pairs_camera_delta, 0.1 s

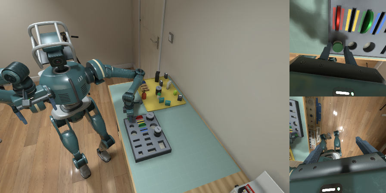R -450 75 701, -2 75 66, -73 44 -52, 110. L -108 161 1202, -2 75 66, 18 65 -74, 41. Base. Camera 984, 2 -75 -66

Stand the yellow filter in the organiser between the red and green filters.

R: position x=+0 y=+0 z=+0 | L: position x=+1 y=-34 z=-31 | base forward=+0 left=+0 turn_left=+0.0
